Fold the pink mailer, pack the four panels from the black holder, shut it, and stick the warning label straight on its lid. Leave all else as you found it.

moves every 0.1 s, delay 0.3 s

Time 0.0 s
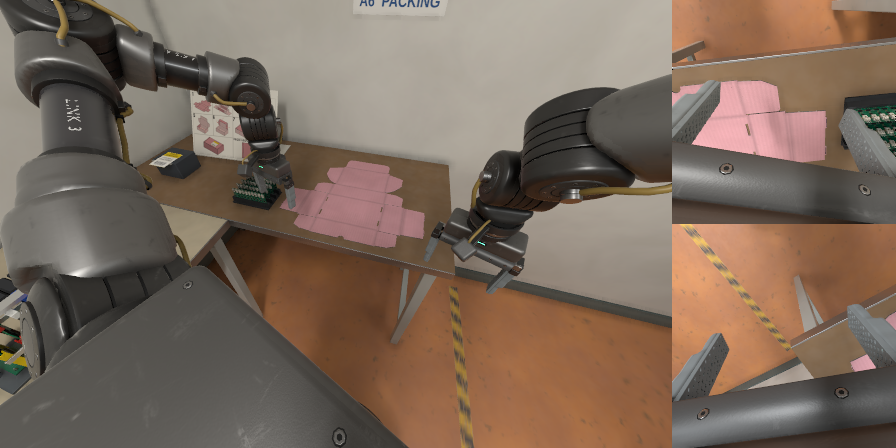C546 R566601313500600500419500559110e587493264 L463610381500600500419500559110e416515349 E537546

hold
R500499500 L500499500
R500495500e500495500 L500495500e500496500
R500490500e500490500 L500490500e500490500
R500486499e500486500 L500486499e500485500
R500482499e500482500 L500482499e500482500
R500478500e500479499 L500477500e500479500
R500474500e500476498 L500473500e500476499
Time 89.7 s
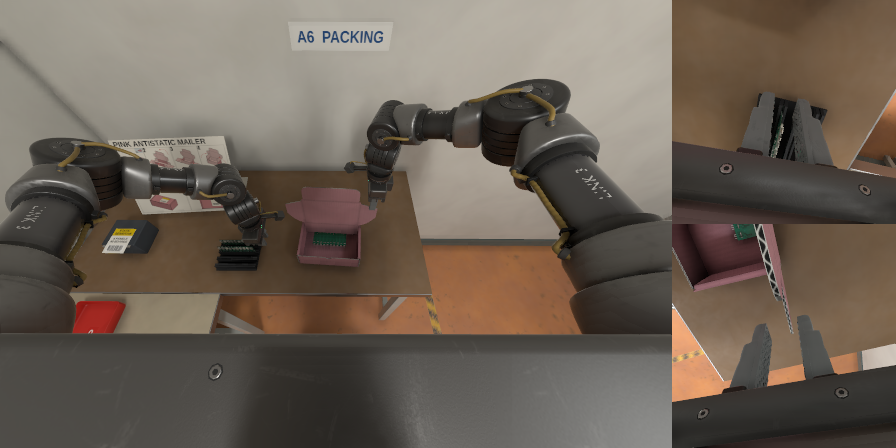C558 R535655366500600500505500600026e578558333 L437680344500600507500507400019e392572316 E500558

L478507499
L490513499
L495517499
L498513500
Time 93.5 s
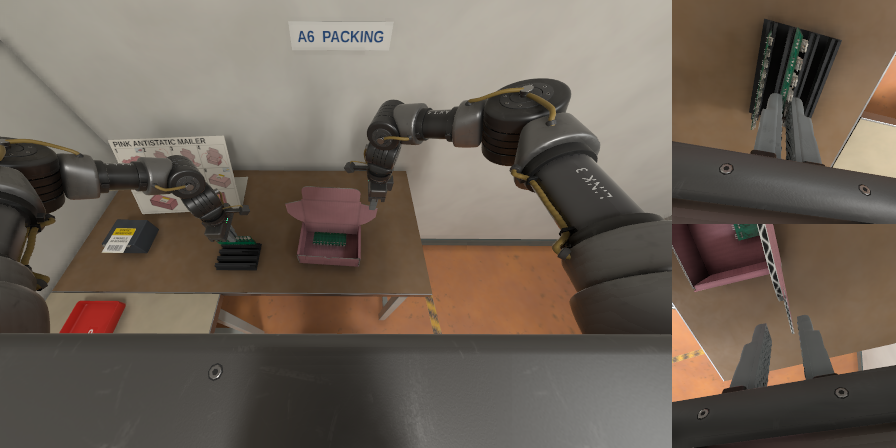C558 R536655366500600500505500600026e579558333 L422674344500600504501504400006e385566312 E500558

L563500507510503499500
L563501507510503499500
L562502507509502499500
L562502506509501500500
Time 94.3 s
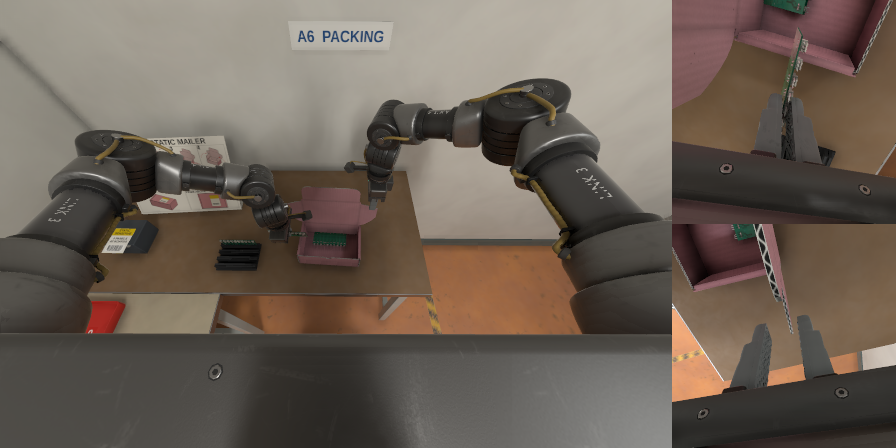C558 R536655366500600500505500600026e579558333 L472674350501596529494530405006e421576327 E500558

L548502505506500499500
L525501501
hold
L498500500
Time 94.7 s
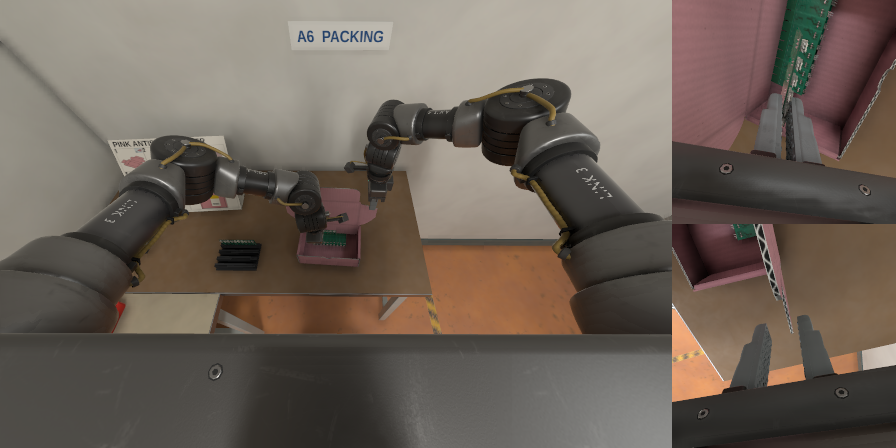C558 R535655366500600500505500600026e579558333 L497676353502592539495539408006e443581328 E500558

hold
L499508503503500500500
L501522508507500500500
L502532511509500500500
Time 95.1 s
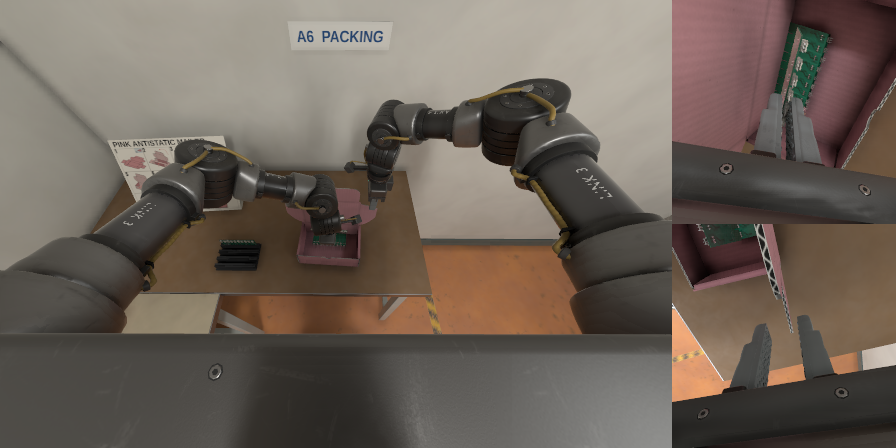C558 R536655366500600500505500600026e579558333 L501676353503591540495541409006e445581328 E500558

L501534512510500499500
L499529510508500499500
L499522506505501499500
L500514504
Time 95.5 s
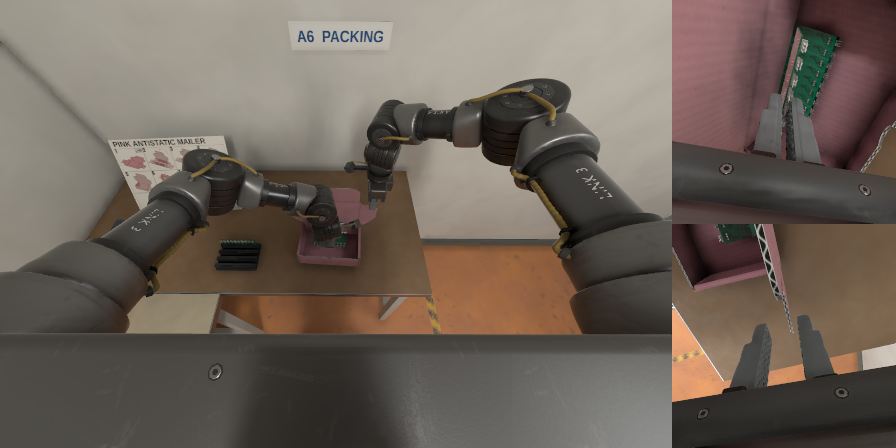C558 R535655366500600500505500600026e578558333 L501685357502587549495549413006e447589324 E500558

L501507501501500500500
hold
hold
hold
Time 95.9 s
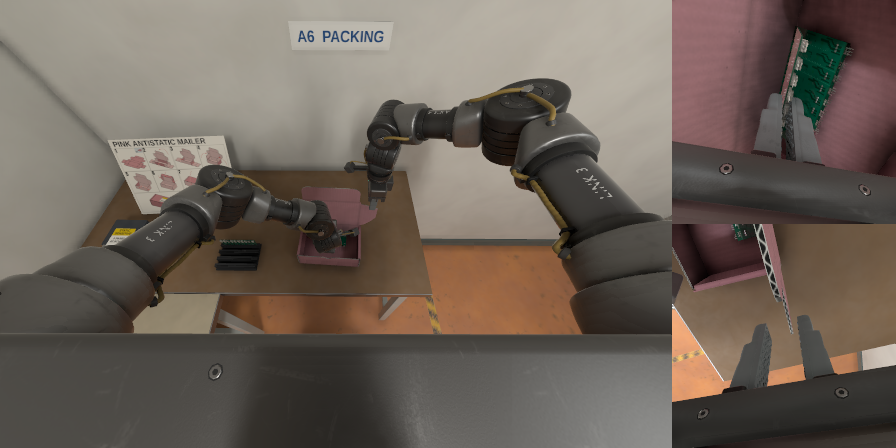C558 R536655366500600500505500600026e579558333 L501694359503584554495554416006e449593322 E500558

L499500499500500500513
L499502496
L499505492497500500500
L499508490494500500500
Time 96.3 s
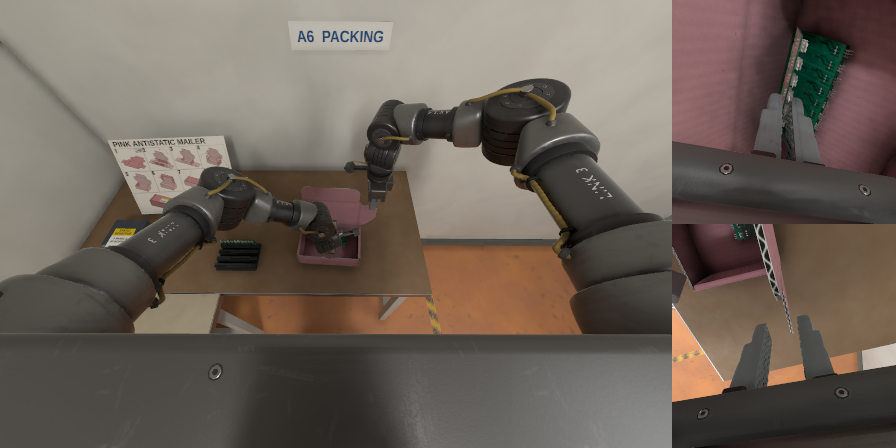C558 R535655366500600500505500600026e579558333 L501694359503584554495554416006e449593322 E500558

L499510489488500501500
L499510488484500501500
L500506488485500501500
L499498488488500501500
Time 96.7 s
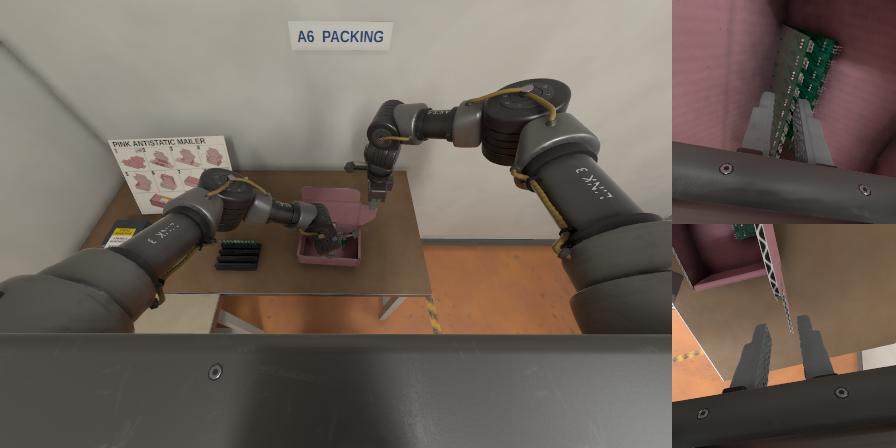C558 R535655366500600500505500600026e579558333 L501696357503586551495551414019e449594322 E500558

L496475489491500501500
L491455491493500500500
L484454494494500500500
L477467496495499501500
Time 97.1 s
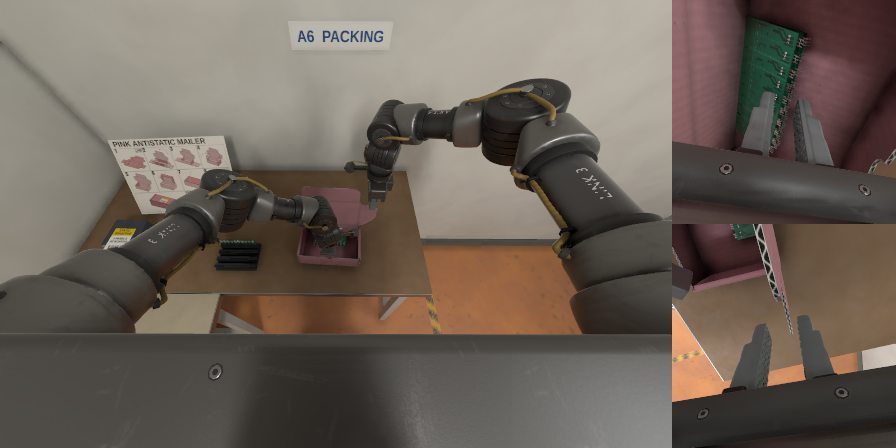C558 R535655366500600500505500600026e579558333 L500697351502595531494531405019e449592323 E500558

L468481499495499501500
L459489501496499500500
L447496501495499500500
L438499501494498500500e449489495
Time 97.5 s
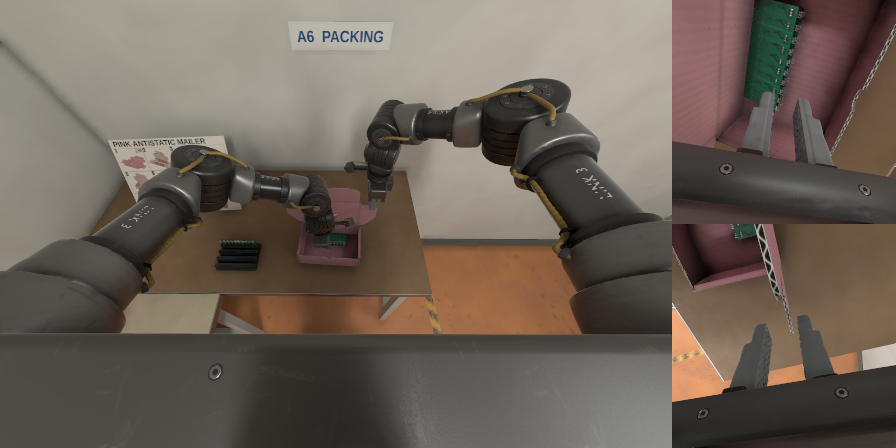C558 R536655366500600500505500600026e579558333 L493681349501597524495524403019e438581328 E500558

L434501501494498500500e448488492
L434501501495498500500
L435501501495498500500
L435500502494498500500
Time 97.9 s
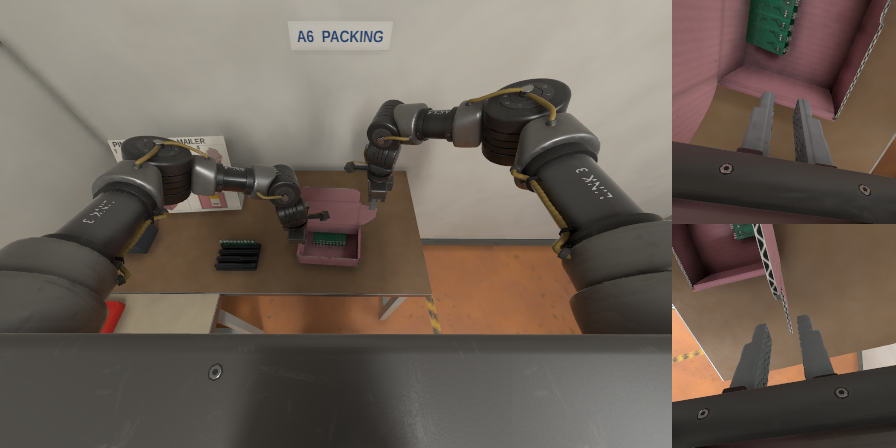C558 R535655366500600500505500600026e579558333 L470679349501599516497516401019e417577326 E500558

L435501502494498500500
L435501502494498501500
L439501501495499501500
L447501501496499500500
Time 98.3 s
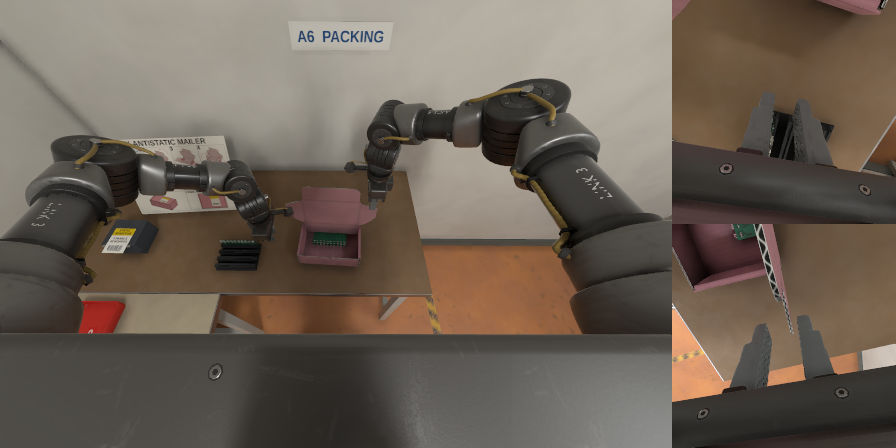C558 R536655366500600500505500600026e579558333 L443680349501600508499508400019e398573319 E500558

L463504501497499500500
L478508501498499500500
L490514500
L495517500
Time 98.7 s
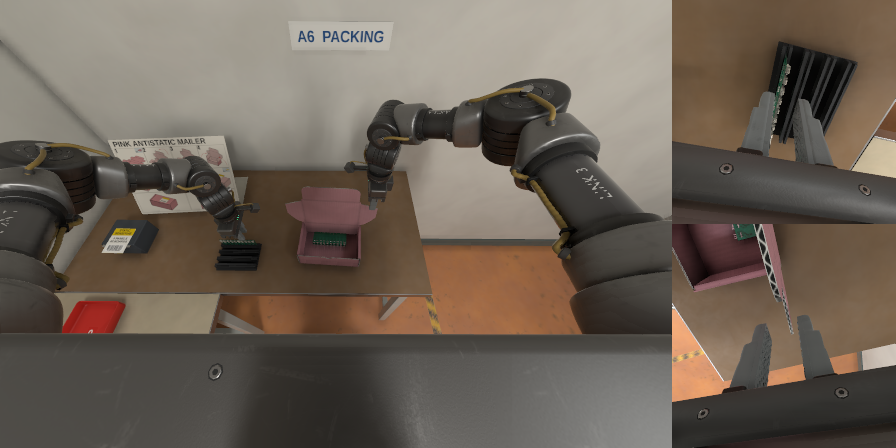C558 R536655366500600500505500600026e579558333 L419680350500600502502502400019e388571313 E500558

L499512500
hold
hold
hold
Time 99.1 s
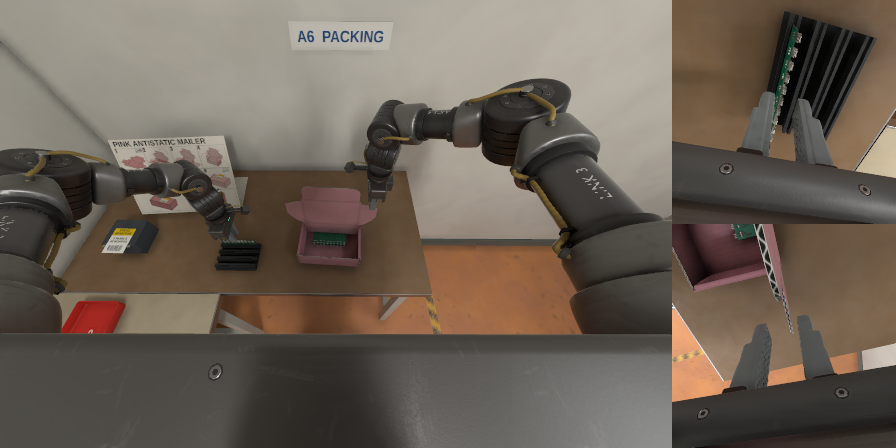C558 R535655366500600500505500600026e579558333 L414686350500600500502500400019e388575313 E500558

hold
L500507501
L500515501
L500519500
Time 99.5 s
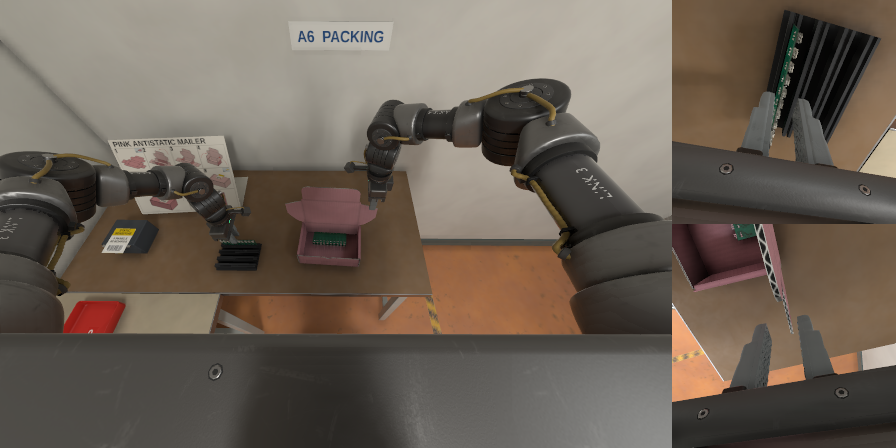C558 R536655366500600500505500600026e579558333 L415686350500600500502500400019e389575313 E500558

L499516500
L500510500
hold
hold
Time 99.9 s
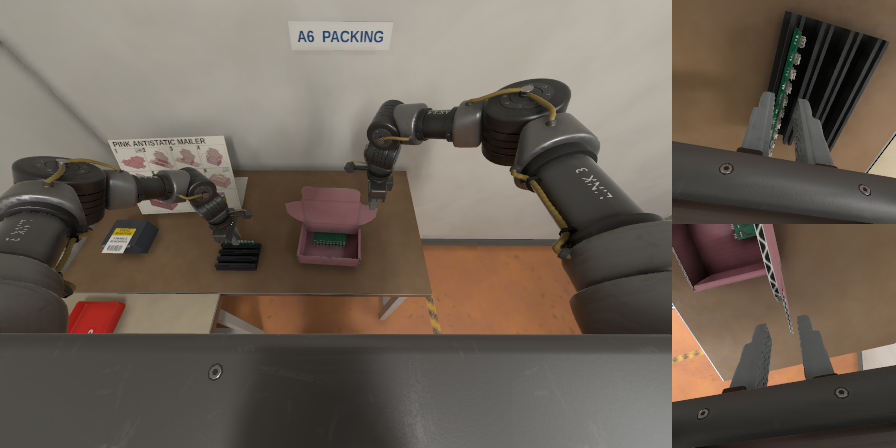C558 R536655366500600500505500600026e579558333 L414692350500600500502500400019e391579313 E500558

hold
L500500500500500500495
hold
L500500500
L500499500500500500495
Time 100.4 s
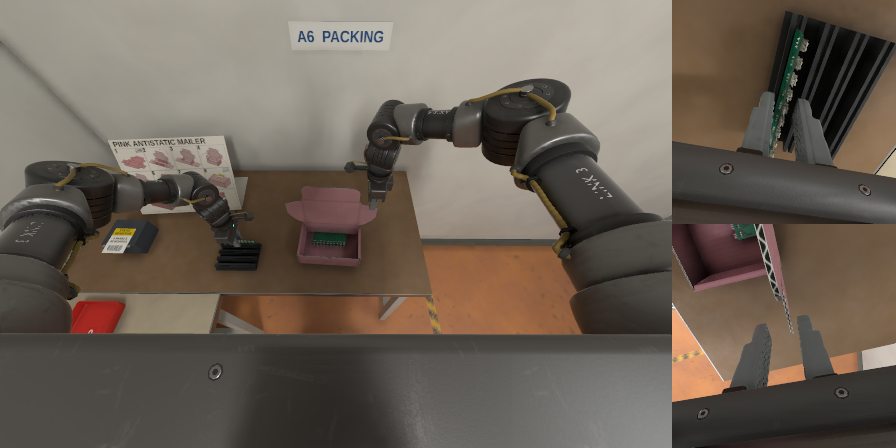C558 R536655366500600500505500600026e579558333 L415694350500600500502500400019e392580313 E500558

L500499500500500500496
L500500500500500500497
L500500500500500500497
hold
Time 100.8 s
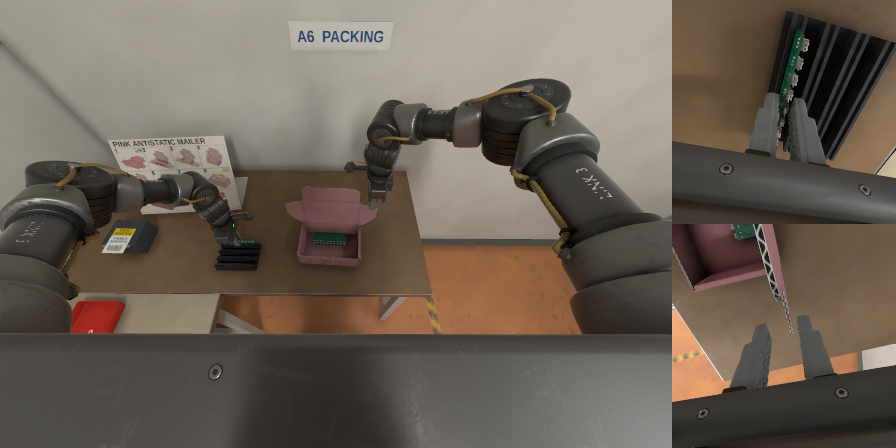C558 R536655366500600500505500600026e579558333 L415694350500600500502500400010e392580313 E500558

L500500499500500500497
hold
L500498499
L500493499499499500500
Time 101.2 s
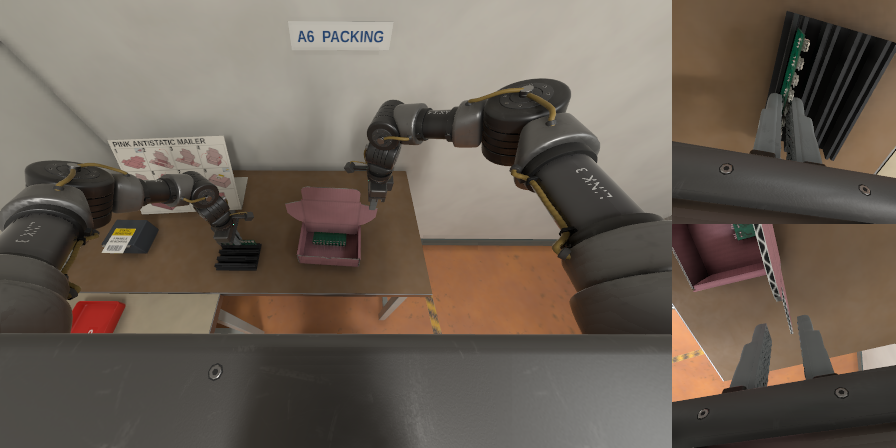C558 R536655366500600500505500600026e579558333 L415694351500600501501501400006e392580313 E500558

L500479499499499500505
L501460499
L504455498
L508463499501500500500
L515477499502501500500
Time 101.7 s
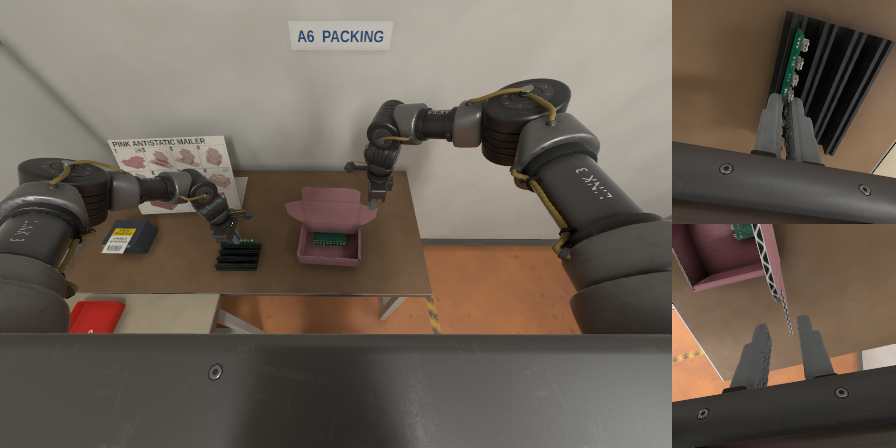C558 R536655366500600500505500600026e579558332 L415688350500600500501500400006e388574312 E500558

L521486500503501500500
L533493499505502500500e509496507
L548497498508502500500
L559499497510503500500
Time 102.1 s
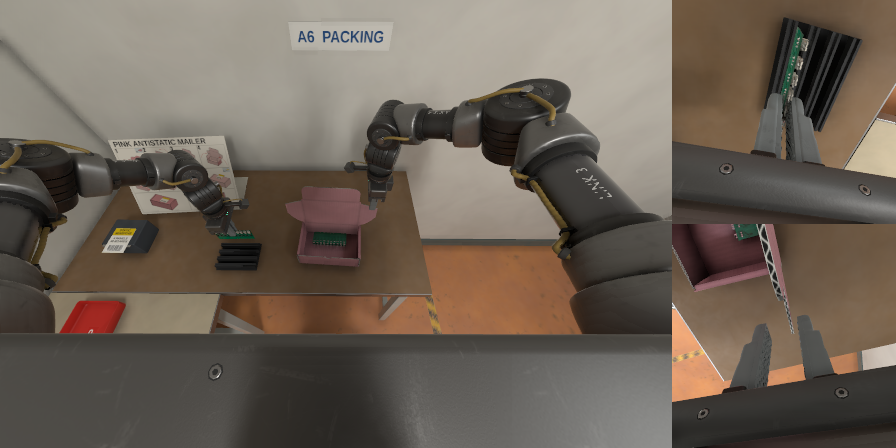C558 R536655366500600500505500600026e579558333 L418675350500600502501502400006e386568313 E500558

L562500496510503500500
L563500498510503500500
L563501500509503499500
L563502502509502499500
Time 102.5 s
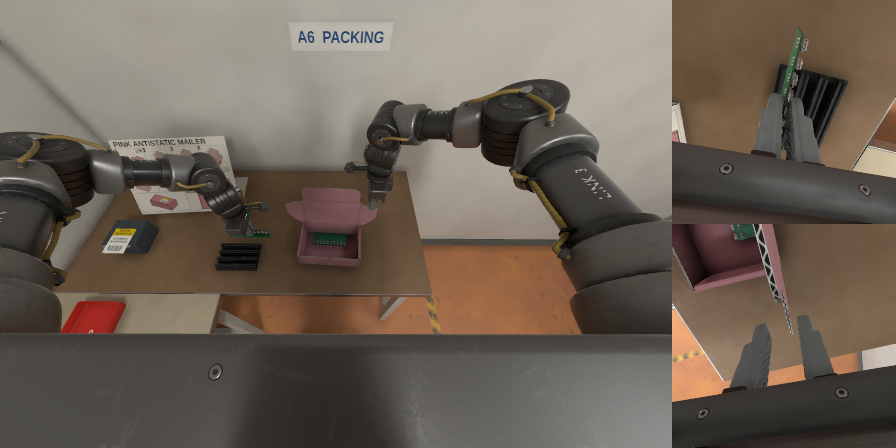C558 R536655366500600500505500600026e579558333 L439674349500599514498514401006e395570318 E500558

L563502503508501499500
L563502504508501500500e557510514
L563503505508500500500
L563503506508500499500
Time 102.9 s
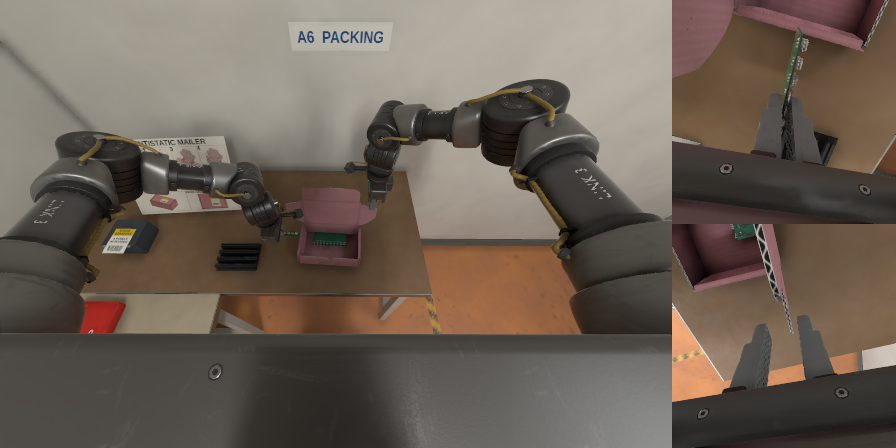C558 R536655366500600500505500600026e579558333 L465674349502596527495527404006e414575325 E500558

L563503506507500499500
L549502505506500500500
L524501502
hold
